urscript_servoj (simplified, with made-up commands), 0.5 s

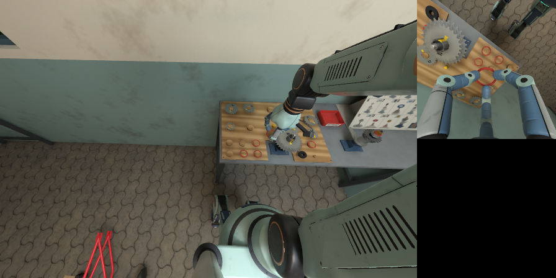R joints 6 0 127 1 45 -103, 332 -38 1018, 0 0 -100, -9 100 0, 28, tips 0 -22 146, 20 11 146, -19 10 146. Torso joints 278. Base. Camera 36 213 1508, 46 2 -89, 4 -100 0
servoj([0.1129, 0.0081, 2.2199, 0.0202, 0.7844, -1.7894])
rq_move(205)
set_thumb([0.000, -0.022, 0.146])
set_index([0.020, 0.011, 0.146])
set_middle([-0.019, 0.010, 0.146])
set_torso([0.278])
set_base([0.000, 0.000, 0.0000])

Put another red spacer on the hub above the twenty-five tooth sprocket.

servoj([0.1103, 0.0078, 2.2201, 0.0186, 0.7844, -1.7857])
rq_move(231)
set_thumb([0.000, -0.019, 0.145])
set_index([0.014, 0.008, 0.143])
set_middle([-0.013, 0.008, 0.144])
set_base([0.016, -0.077, -0.0017])
